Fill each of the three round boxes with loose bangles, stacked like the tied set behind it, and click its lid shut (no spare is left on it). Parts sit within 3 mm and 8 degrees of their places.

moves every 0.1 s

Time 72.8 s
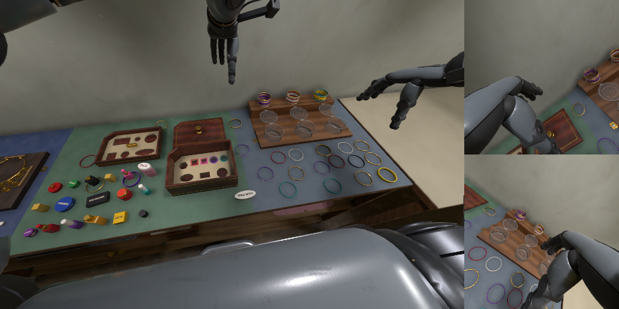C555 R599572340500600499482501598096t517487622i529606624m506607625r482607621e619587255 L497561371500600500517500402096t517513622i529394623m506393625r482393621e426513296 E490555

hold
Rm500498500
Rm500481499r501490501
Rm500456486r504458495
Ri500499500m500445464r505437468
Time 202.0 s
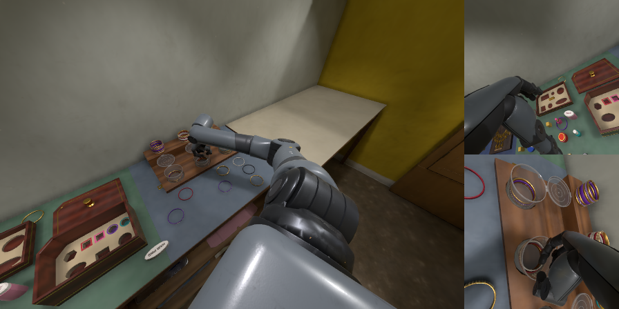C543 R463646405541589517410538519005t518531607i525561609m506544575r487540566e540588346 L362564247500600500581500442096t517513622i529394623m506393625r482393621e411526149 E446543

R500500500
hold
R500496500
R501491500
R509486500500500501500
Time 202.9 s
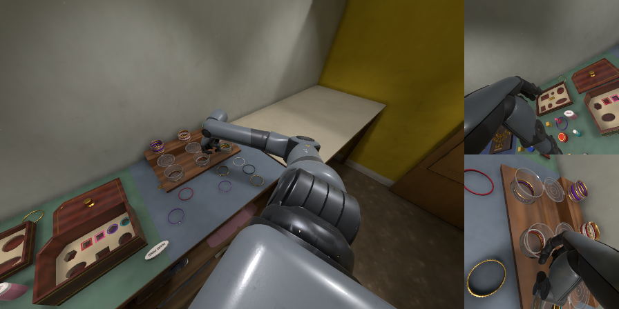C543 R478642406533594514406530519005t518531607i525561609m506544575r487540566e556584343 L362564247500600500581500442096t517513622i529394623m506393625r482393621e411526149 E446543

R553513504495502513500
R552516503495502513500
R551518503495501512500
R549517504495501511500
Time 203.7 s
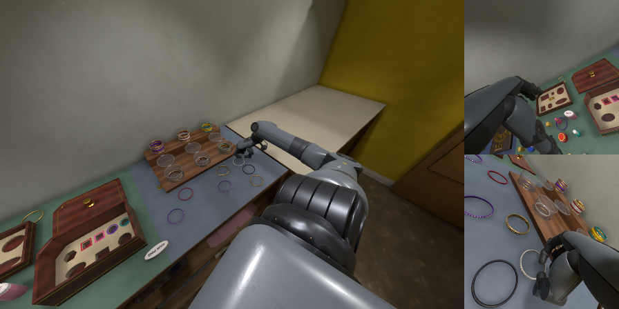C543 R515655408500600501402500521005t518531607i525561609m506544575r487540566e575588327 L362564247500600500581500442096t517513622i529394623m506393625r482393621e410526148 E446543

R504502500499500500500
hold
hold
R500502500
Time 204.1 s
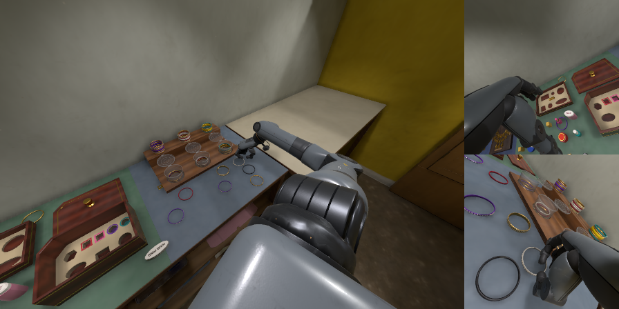C543 R516655408500600500402500521005t518531607i525561609m506544575r487540566e575588327 L362564247500600500581500442096t517513622i529394623m506393625r482393621e411526149 E446543

R501510501
R501518501
R500519501
R500516501
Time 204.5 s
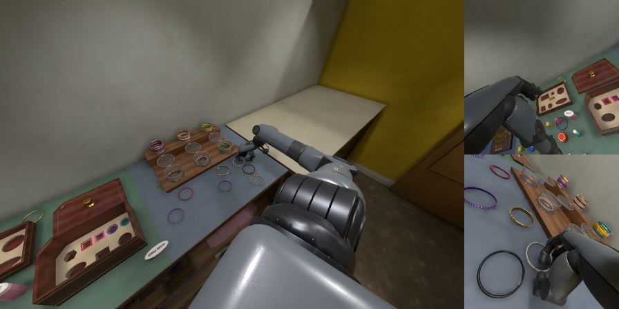C543 R517661408500600500402500521005t518531607i525561609m506544575r487540566e573591327 L362564247500600500581500442096t517513622i529394623m506393625r482393621e411526148 E446543

R500510501
R500506500t500503500i500497500
R501505499t499504501i499496501
R501504499
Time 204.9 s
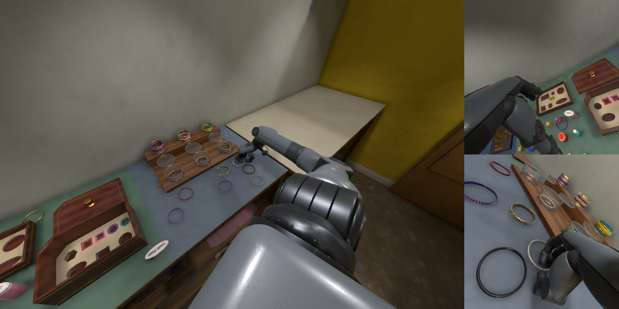C543 R516663409499600500402499521001t518533607i525558609m506544575r487540566e572592328 L362564247500600500581500442096t517513622i529394623m506393625r482393621e411526149 E446543

R501503499t500503501i500495501
Rt500503500i500495500
Ri499495500
R501502499t500503500i500496500
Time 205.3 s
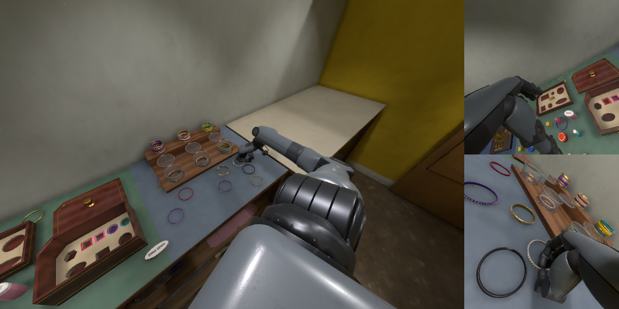C543 R516663409500600500402500521000t517537607i524553609m506544575r487540566e572592328 L362564247500600500581500442096t517513622i529394623m506393625r482393621e411526149 E446543

Rt500499500i500499500
Rt501502499i500498498m500500498r500500499
Rt501504498i500497497m500500497r500500497
Rm500500497
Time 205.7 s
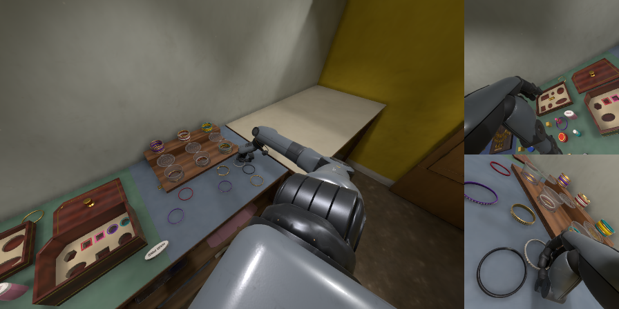C543 R516663409500600500402500521000t517537607i524552608m506544573r487540565e572592328 L362564247500600500581500442096t517513622i529394623m506393625r482393621e411526149 E446543

R501502500t501505498i500496498m500500497r500500497
Rm500500497r500500497
Rt501504499m500500497
Rm500500497r500500497
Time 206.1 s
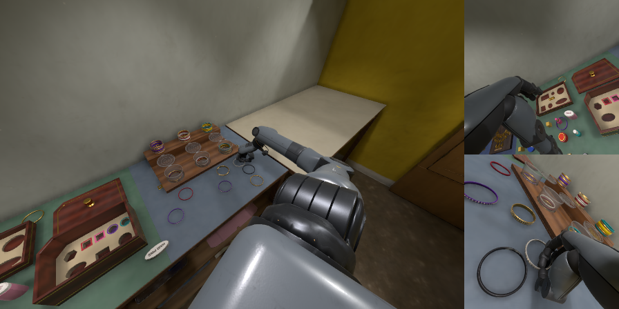C543 R516663409500600500402500521000t517538607i524552608m506544569r487540561e572592328 L362564247500600500581500442096t517513622i529394623m506393625r482393621e411526149 E446543

hold
Rm500500497r500501497
R500501500
R499493499m500500497r500501498
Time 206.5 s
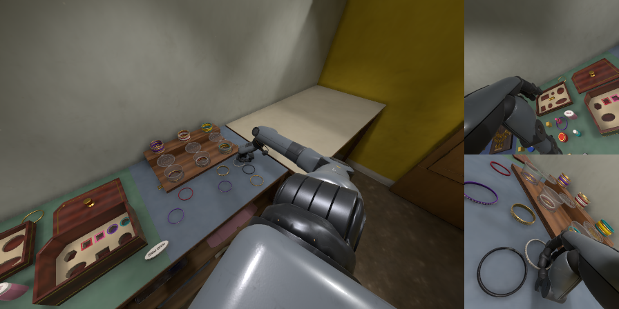C543 R516663409500600500402500521000t517538607i524552608m506544566r487541558e572592328 L362564247500600500581500442096t517513622i529394623m506393625r482393621e411526149 E446543

R497484499500500499500
R491474499501500497500
R483467499502500495500t501505498i500495497m500501499r500501499
R474467498502499492500
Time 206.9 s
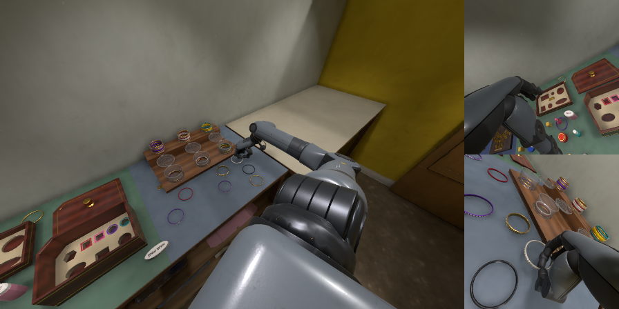C543 R513653408504600502402504521000t517538607i524552609m506544564r487542557e575587328 L362564247500600500581500442096t517513622i529394623m506393625r482393621e411526149 E446543

R465469497502499491500
R460473498502499491500
R457477498502499491500
R455480497503499492500
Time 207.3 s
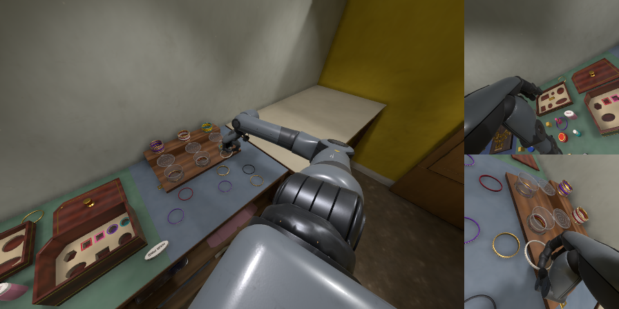C543 R496641408518598505403516520000t517538607i524552609m506545563r486542556e569580336 L362564247500600500581500442096t517513622i529394623m506393625r482393621e411526149 E446543

R455484497503499492500
R453487497502499492500
R453490498502500492500
R456495498503500492500
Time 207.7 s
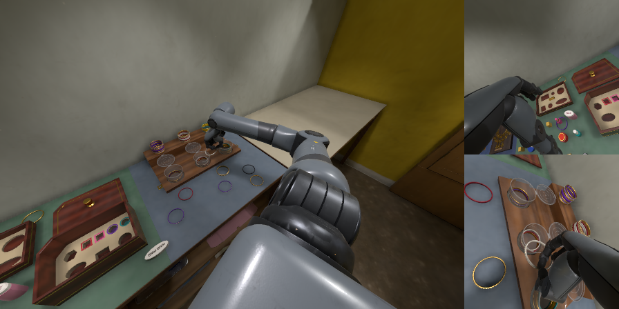C543 R476635406530595509406528520000t517538607i524552609m506545563r486542556e555579345 L362564247500600500581500442096t517513622i529394623m506393625r482393621e411526149 E446543

R461500498503499493500
R472506499502499495500
R483511499501500496500
R493508499
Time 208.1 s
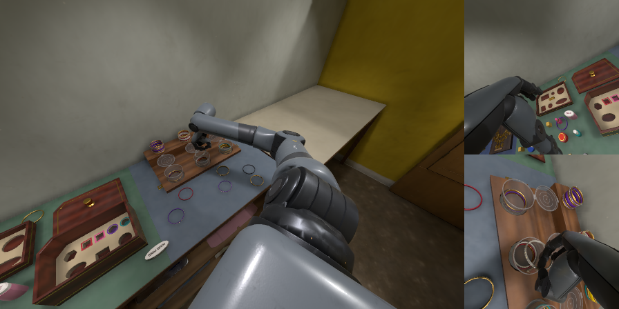C543 R464637406539591512409536520000t517538607i524552609m506545563r486542556e542583348 L362564247500600500581500442096t517513622i529394623m506393625r482393621e411526149 E446543

R498503500
hold
hold
R501508499501499503500
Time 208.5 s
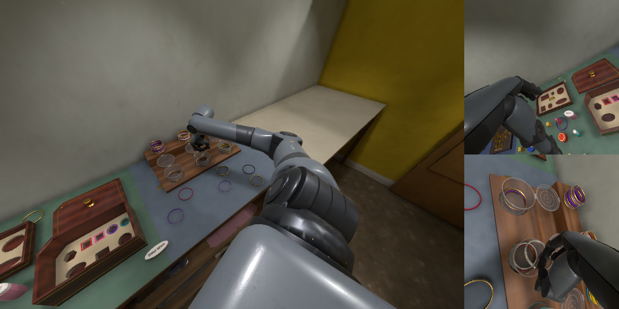C543 R463638406539591512409536520000t517538607i524552609m506545563r486542556e541583348 L362564247500600500581500442096t517513622i529394623m506393625r482393621e411526149 E446543

R501516498502499505500
R501519498
R501517500
R500514500500500501500
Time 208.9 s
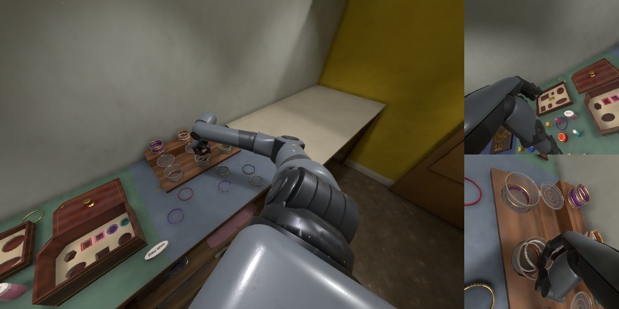C543 R463645405535593514407532520000t517538607i524552609m506545563r486542556e543586346 L362564247500600500581500442096t517513622i529394623m506393625r482393621e410526149 E446543

R500510500
R500505500
Rt501503498i500496498
Rt500501499i500499499
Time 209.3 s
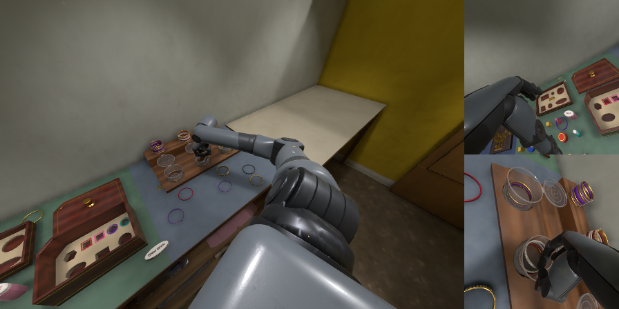C543 R463648405534593514407531520000t517538607i524552609m506545563r486542556e543587346 L362564247500600500581500442096t517513622i529394623m506393625r482393621e411526149 E446543

Rt500499500i500501500
Rt500499500i500502500
Rt500498500i500502500
Rt500497500i500503500
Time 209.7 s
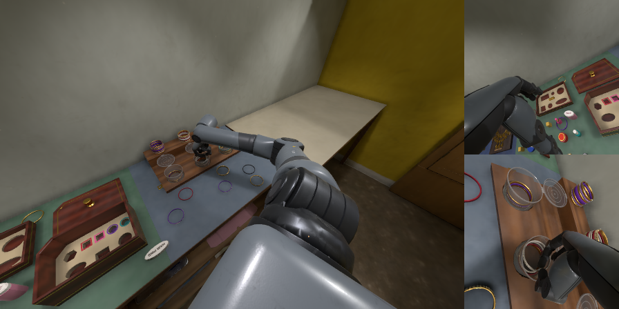C543 R463648405534593514407531520000t517537607i525553609m506545563r486542556e543587346 L362564247500600500581500442096t517513622i529394623m506393625r482393621e411526149 E446543

Rt500494500i500507500m500499505r500499504
Rt500496500m500500506r500499505
Rm500500506r500499505
Ri500502500m500500506r500499506
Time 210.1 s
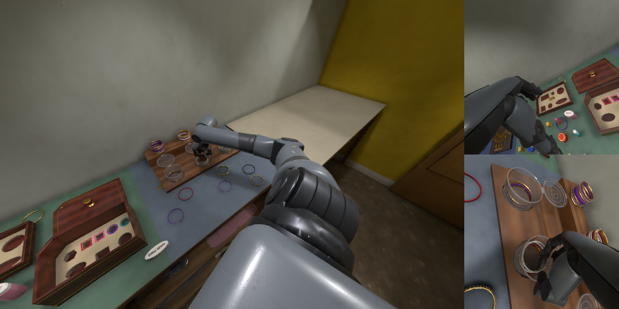C543 R463648405534593514407531520004t517532607i525560609m506545569r487541561e543587346 L362564247500600500581500442096t517513622i529394623m506393625r482393621e411526149 E446543

Rm500499505r500499505
R500498500m500499504
R500496500m500500502r500500502
R500495500
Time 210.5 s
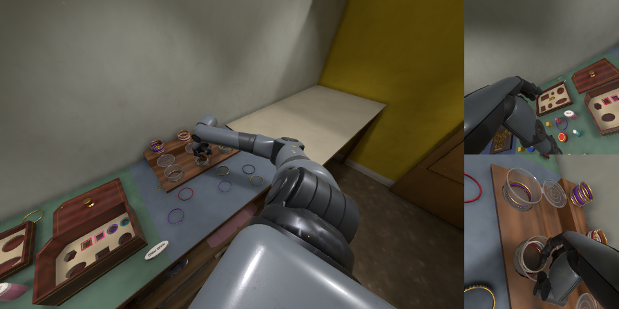C543 R463647405534593514407531520004t517531607i525561609m506544574r487540566e543587346 L362564247500600500581500442096t517513622i529394623m506393625r482393621e411526149 E446543

R500496499
hold
R500499500
hold
hold
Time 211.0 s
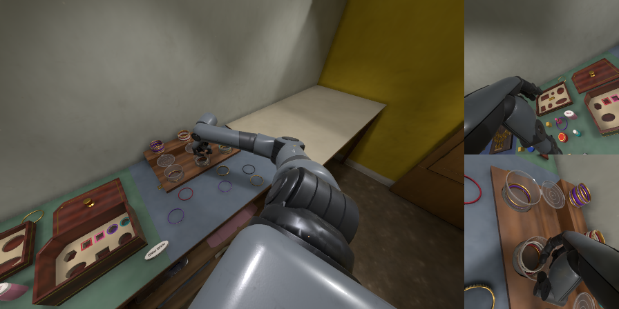C543 R463646405534593514407531520004t517531607i525561609m506544575r487540567e543586346 L362564247500600500581500442096t517513622i529394623m506393625r482393621e411526149 E446543

R500496500
R500492498
R499487490
R497486481499500501500
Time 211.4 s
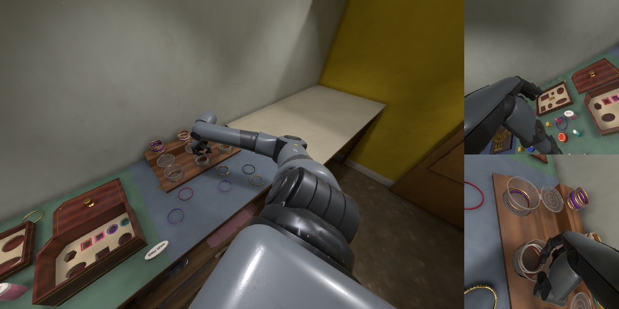C543 R463642402534593514407531520004t517531607i525561609m506544575r487540567e545585346 L362564247500600500581500442096t517513622i529394623m506393625r482393621e411526148 E446543

R494493467498500505500
R492503456496501509500
R491510452496501510500
R491514451496501510500
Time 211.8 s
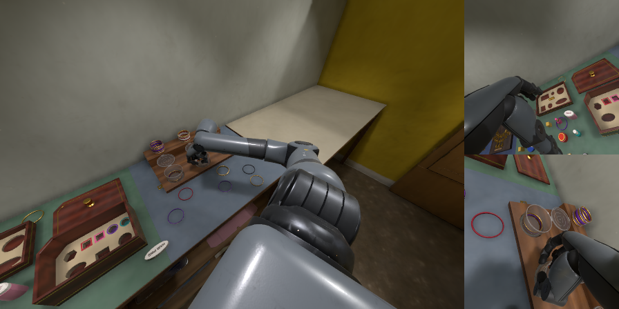C543 R459644384522597509404520519004t517531607i525561609m506544575r487540567e553588342 L362564247500600500581500442096t517513622i529394623m506393625r482393621e411526149 E446543

R491517451495501511500
R490518453495501511500
R491518456496501510500
R493517460497501509500
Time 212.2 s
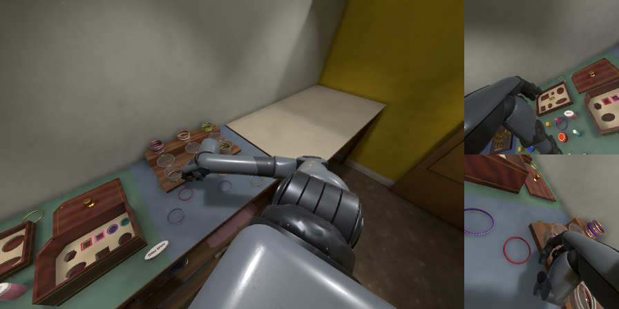C543 R455651363507600503402506520004t517531607i525561609m506544575r487540567e560595334 L362564247500600500581500442096t517513622i529394623m506393625r482393621e411526149 E446543

R495514468497501507500
R496510477498500505500
R497505488499500503500
R499502496
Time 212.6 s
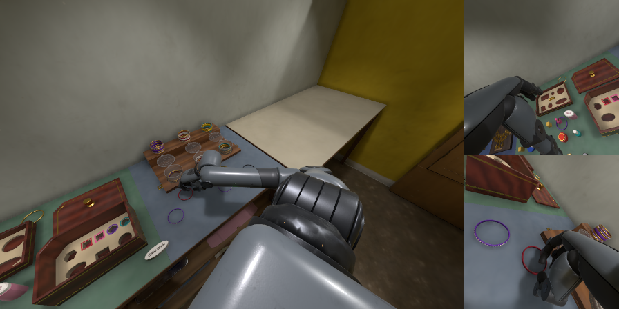C543 R453655355500600500402500521004t517531607i525561609m506544575r487540567e563600328 L362564247500600500581500442096t517513622i529394623m506393625r482393621e411526149 E446543

hold
hold
R500501501
R500508501
R500516501
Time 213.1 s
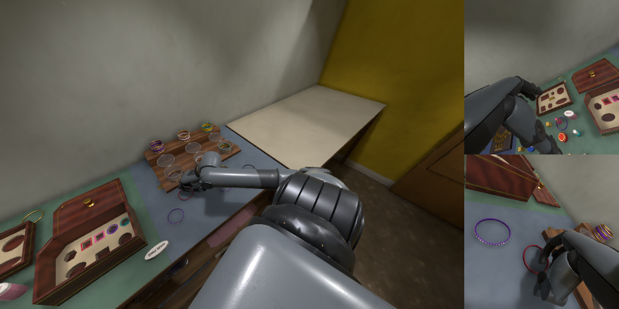C543 R453657355500600500402500521004t517531607i525561609m506544575r487540567e563601328 L362564247500600500581500442096t517513622i529394623m506393625r482393621e411526149 E446543

R501518501
R500515500
R500511500
R500506500t501502500i500498500
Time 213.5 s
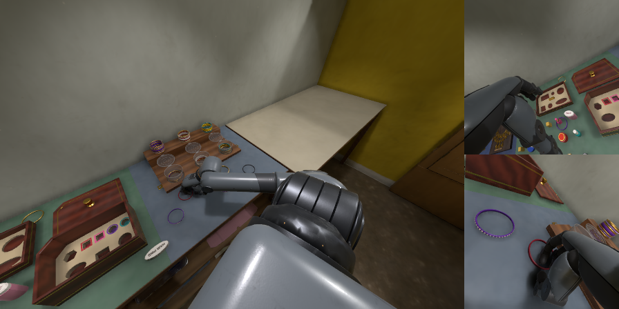C543 R453663355500600500402500521004t517532607i525561608m506544575r487540567e562603326 L362564247500600500581500442096t517513622i529394623m506393625r482393621e411526149 E446543

R501503500t501505501i500496501
Rt500504501
Rt500503501i500496501
R501503500t500503500i500495500
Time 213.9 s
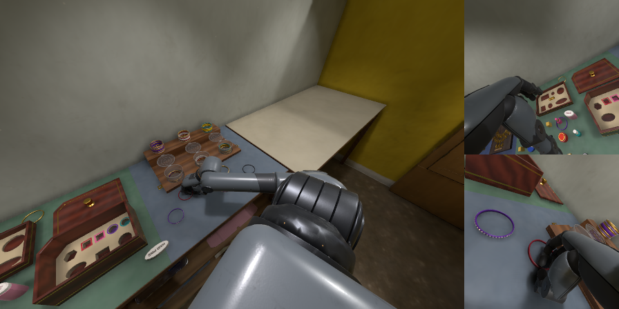C543 R453663355499600501402499521000t517536607i525556609m506544575r487540567e562603326 L362564247500600500581500442096t517513622i529394623m506393625r482393621e411526149 E446543

Ri500495500
R501502500t500503500i500495500
Rt500499500i500499500
Rt500501499i500499499m500500499r500500499
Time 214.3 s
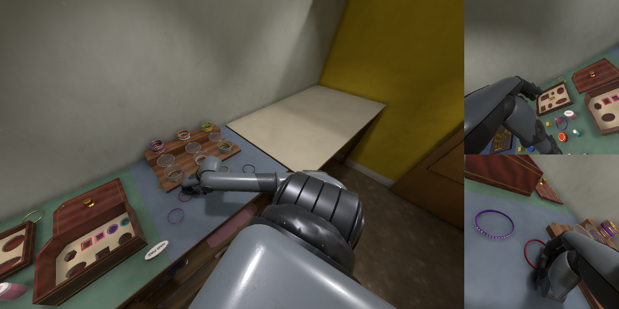C543 R453663355500600500402500521000t517537607i524552609m506544575r487540567e562603326 L362564247500600500581500442096t517513622i529394623m506393625r482393621e411526149 E446543

Rt501503498i500497497m500500497r500500497
Rt501504498
Ri500496498m500500497r500500497
R501502500t501504499m500500497r500500497
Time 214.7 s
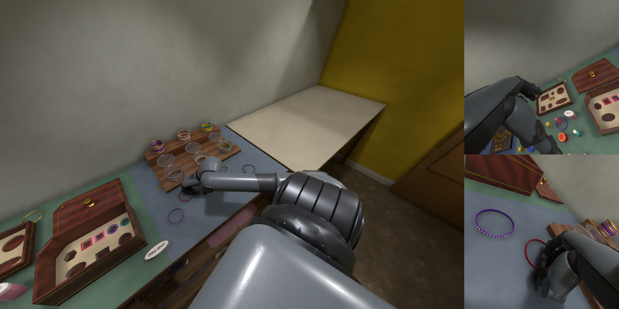C543 R453663355500600500402500521000t517538606i524552608m506544571r487540563e562603326 L362564247500600500581500442096t517513622i529394623m506393625r482393621e411526149 E446543

Rm500500497r500500497
Rm500500497r500500497
Rm500500497r500500497
hold
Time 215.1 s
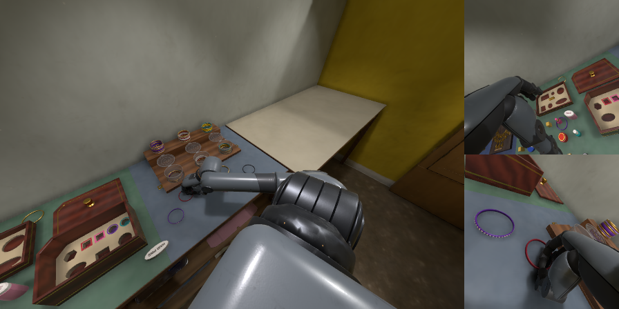C543 R453663355500600500402500521000t517538607i524552608m506544567r487540559e562603326 L362564247500600500581500442096t517513622i529394623m506393625r482393621e411526149 E446543

R501500500m500500497r500501498
R501492501
R501480504500500499500
R502469512501500497500i500495498m500501498r500501499
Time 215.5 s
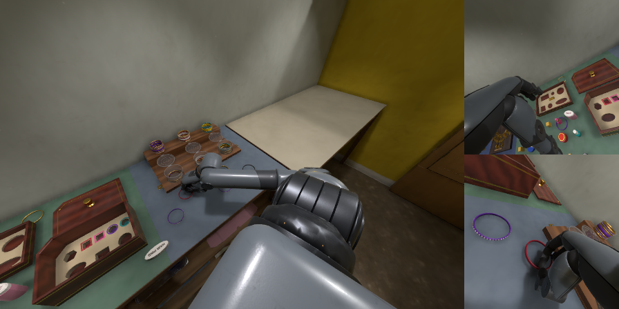C543 R453657356501600501402501521000t517538607i524552608m506544565r487541558e563601327 L362564247500600500581500442096t517513622i529394623m506393625r482393621e411526148 E446543

R504463521501499494500
R506464531502499492500
R507468539502499491500t501505498r500501499
R509473545502499491500
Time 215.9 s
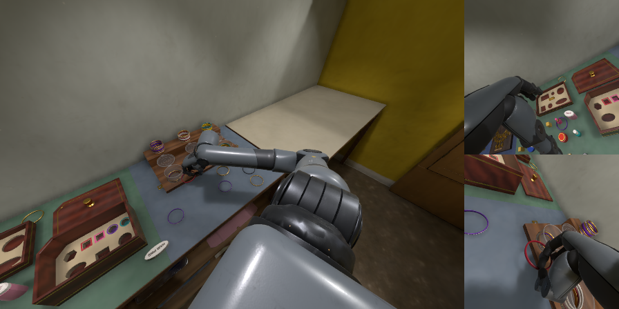C543 R457643371513599504403512520000t517538607i524552609m506545563r486543557e560591337 L362564247500600500581500442096t517513622i529394623m506393625r482393621e411526149 E446543

R510478548503499492500
R510483549503500492500
R510487550503500491500
R510492548502499492500
